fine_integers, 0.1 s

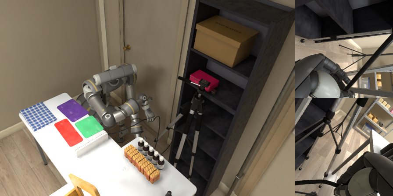R 710 69 854, -1 9 -100, 99 -11 -2, 2, tips 12 30 106, 15 46 106, 3 42 105, -10 38 103, -23 40 92. L 789 38 487, 83 -46 31, -55 -62 56, 11, tips 13 -26 104, 17 -50 105, 3 -48 105, -10 -47 103, -23 -53 92. Camera 1652 -918 2293, -53 53 -66, 67 74 4
70966,6885,85426,-22823,-20479,-899,187,1211,2960,10579,1547,4577,10625,350,4237,10525,-1042,3838,10257,-2334,3959,9200,78933,3825,48717,14548,893,17009,1068,1304,-2583,10436,1744,-5016,10520,299,-4806,10543,-1030,-4721,10255,-2307,-5341,9201

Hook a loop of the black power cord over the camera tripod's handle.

70966,6912,85455,-22805,-20482,-899,0,1501,5407,9643,1628,3042,10082,392,3653,10220,-1042,3831,10257,-2334,3944,9195,78946,3817,48734,14546,890,17009,0,1304,-2983,10436,1744,-4516,10520,299,-4306,10542,-1030,-4121,10255,-2307,-4741,9201
